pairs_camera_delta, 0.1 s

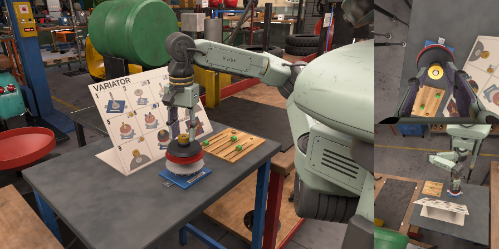R -12 26 821, 3 91 41, -89 -17 43, 43. Camera 500, -3 -91 -41

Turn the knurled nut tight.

position x=+2 y=+0 z=+0 rotation rx=-0.9 ry=-26.9 rz=-12.0
